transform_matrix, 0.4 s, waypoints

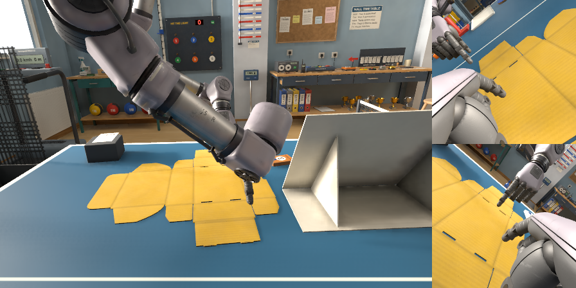R 143 -206 90, 3 13 -99, 17 98 14, 71, tips 15 -12 123, 26 104 124, 5 43 75, -11 40 66, -27 37 60. L 147 55 72, 0 0 -100, 17 99 0, 71, tips 15 12 123, 26 -104 124, 5 -43 75, -11 -40 66, -27 -38 60. Base. Camera -50 -731 401, 21 91 -35, 97 -24 -4
right matrix: -0.984 0.175 0.026 0.143 0.176 0.975 0.134 -0.206 -0.002 0.136 -0.991 0.090; gripper: 0.071; thumb: 0.015 -0.012 0.123; index: 0.026 0.104 0.124; middle: 0.005 0.043 0.075; ring: -0.011 0.040 0.066; little: -0.027 0.037 0.060
left matrix: -0.985 0.172 0.005 0.147 0.172 0.985 0.004 0.055 -0.004 0.005 -1.000 0.072; gripper: 0.071; thumb: 0.015 0.012 0.123; index: 0.026 -0.104 0.124; middle: 0.005 -0.043 0.075; ring: -0.011 -0.040 0.066; little: -0.027 -0.038 0.060
base: 0.000 0.000 0.000

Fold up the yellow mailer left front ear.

right matrix: -0.984 0.175 0.026 0.147 0.177 0.975 0.134 -0.206 -0.002 0.136 -0.991 0.078; gripper: 0.057; thumb: 0.015 -0.003 0.124; index: 0.025 0.090 0.126
left matrix: -0.985 0.172 0.005 0.145 0.172 0.985 0.004 0.057 -0.004 0.005 -1.000 0.026; little: -0.027 -0.037 0.060
